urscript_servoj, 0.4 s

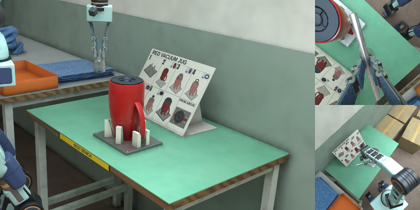R joints 24 13 19 118 -5 50 -71, 428 -43 1027, 0 0 -100, -94 35 0, 16. Torso joints 387. Base. Camera -118 -1653 1391, 43 85 -32, 90 -44 5
servoj([0.4114, 0.2252, 0.3353, 2.0543, -0.0906, 0.8752, -1.2344])
rq_move(226)
set_torso([0.387])
set_base([0.000, 0.000, 0.0000])

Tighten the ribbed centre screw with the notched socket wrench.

servoj([0.5550, 0.2685, 0.3221, 1.8768, -0.1063, 1.0049, -1.7081])
rq_move(255)
